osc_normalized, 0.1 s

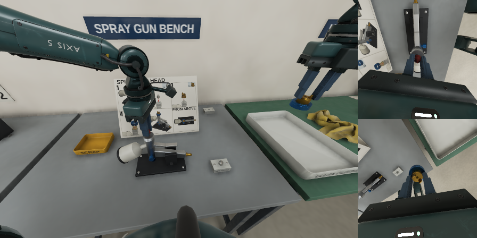R 440 -335 316, 0 1 -100, -22 -98 -1, 28. L 405 125 192, 0 0 -100, -100 8 0, 16. Base. Camera 116 5 456, 80 4 -60, 5 -100 0

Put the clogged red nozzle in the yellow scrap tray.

[0.000, 0.000, 0.000, 0.000, 0.000, 0.000, 1.00, 0.005, 0.025, 0.037, 0.000, 0.000, 0.000, 0.99, 0.000, 0.000, 0.000]
